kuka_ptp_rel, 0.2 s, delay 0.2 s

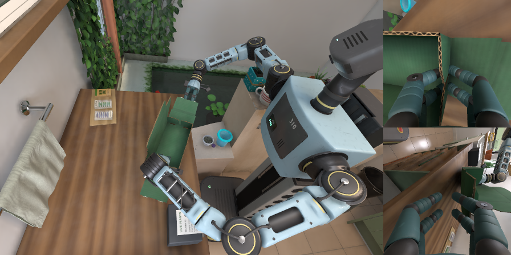R joints 73 90 -101 100 156 -54 -104, 418 -299 87, 23 84 -50, 13 48 87, 16, tips 18 -16 131, 19 16 131, -19 16 131, -19 -16 131. L joints 65 26 -76 72 93 -72 -63, 514 35 20, -12 -46 -88, 19 86 -47, 0, tips 19 8 128, 19 -5 128, -19 -6 128, -19 6 127. Torso joints 688. Base. Camera 521 400 743, -14 -63 -76, -98 1 18

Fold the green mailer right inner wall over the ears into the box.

R: PTP_REL {A1 -0.10, A2 -0.02, A3 -0.05, A4 0.01, A5 0.05, A6 0.09, A7 -0.15}
R: GRIP(18.3)
R: SET_index({index_x 0.0, index_y 1.1, index_z -0.1})
L: PTP_REL {A1 3.20, A2 -3.11, A3 -4.11, A4 0.24, A5 -4.15, A6 -2.78, A7 5.93}
